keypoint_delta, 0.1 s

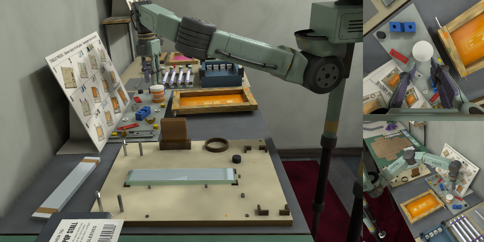R -140 345 1149, 1 100 0, 82 -1 -57, 34. Base. Camera 454, -3 42 91, 100 7 0

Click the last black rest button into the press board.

R476503545499500500499501500 B500500500
